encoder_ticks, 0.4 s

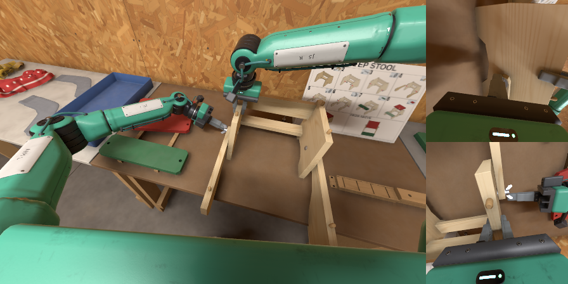R joints 115 23 -113 100 -80 74 86, 594 -63 165, 17 -4 -98, 23 97 0, 19. L joints 71 34 -85 86 -38 51 -1, 594 -11 71, -21 -90 -38, -25 -32 91, 0. Torso joints 601. Base. Camera 132 5 537, 63 4 -77, 6 -100 0
3356,2304,768,3189,1143,2887,3031,19,2859,2433,1076,3028,1612,2627,2039,0,601,0,0,2048

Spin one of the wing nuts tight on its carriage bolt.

3352,2303,765,3190,1141,2884,3030,0,2881,2466,1077,3096,1607,2604,2081,0,601,0,0,2048
